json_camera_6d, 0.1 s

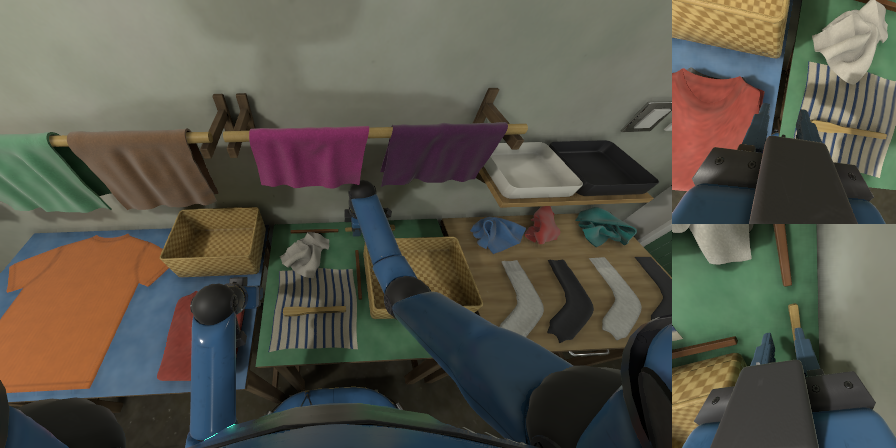R 73 17 933, -1 47 88, -5 -88 47, 31. L -232 190 702, -3 18 98, 100 -3 3, 40. Base. Head -3 52. Camera 1565, 0 -62 -78
{"right": {"position": [0.073, 0.017, 0.933], "rotation": [-0.999, 0.042, -0.032, -0.052, -0.882, 0.469], "gripper": 0.031}, "left": {"position": [-0.232, 0.190, 0.702], "rotation": [-0.040, -0.983, 0.178, 0.999, -0.035, 0.032], "gripper": 0.040}, "base": [0.000, 0.000, 0.000], "head": [-0.053, 0.900]}

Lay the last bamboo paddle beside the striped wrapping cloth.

{"right": {"position": [0.102, 0.010, 0.944], "rotation": [-0.999, 0.042, -0.032, -0.052, -0.878, 0.476], "gripper": 0.031}, "left": {"position": [-0.232, 0.190, 0.702], "rotation": [-0.040, -0.983, 0.178, 0.999, -0.035, 0.032], "gripper": 0.040}, "base": [0.000, 0.000, 0.000], "head": [-0.053, 0.900]}
